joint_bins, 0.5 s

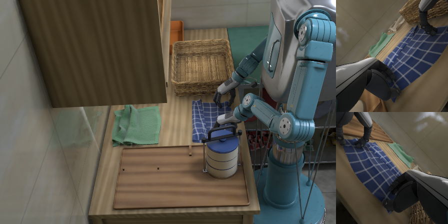R joints -8 25 -47 108 -21 -54 52, 286 -111 15, 3 1 -100, 98 17 3, 27, tips 15 26 124, 21 68 125, 4 68 125. L joints 15 33 -74 105 -16 -61 73, 302 95 15, 3 -1 -100, -98 21 -3, 26, tips 15 -27 124, 21 -67 126, 4 -68 125. Torso joints 454. Base. Camera 435 1413 1221, 6 -78 -63, -100 -2 -7

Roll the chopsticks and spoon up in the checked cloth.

129 128 128 127 129 128 127 0 130 148 122 127 115 124 128 120 126 128 127 128 127 128 128 128 0 130 110 123 127 140 125 128 136 126 128 128 128 128
